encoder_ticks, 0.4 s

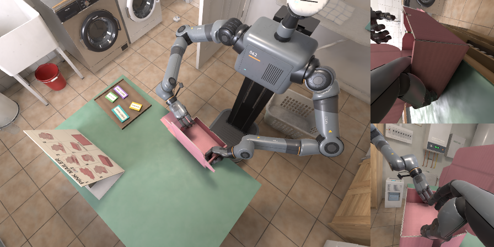R joints -1 63 -12 116 117 -55 -40, 432 -184 128, -18 54 -82, 57 74 36, 46, tips 17 16 124, 26 78 125, 6 78 124, -15 78 121. L joints 33 51 -71 110 25 -25 -27, 526 37 29, 65 -4 -76, 11 99 4, 3, tips 13 -40 122, 25 -60 123, 6 -61 124, -14 -61 121. Torso joints 757. Base. Camera 834 98 1124, -33 -26 -91, -61 79 -1
2032,2766,1914,3365,3381,1424,1598,46,17,16,124,26,78,125,6,78,124,-15,78,121,2420,2633,1242,3302,2337,1759,1736,3,13,-40,122,25,-60,123,6,-61,124,-14,-61,121,757,0,0,2048

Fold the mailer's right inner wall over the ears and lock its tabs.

1927,2745,2074,3288,3485,1284,1303,46,17,16,123,26,78,125,6,78,125,-16,79,121,2424,2623,1232,3280,2349,1760,1733,0,21,-67,109,24,-48,119,6,-53,120,-14,-58,120,757,0,0,2048
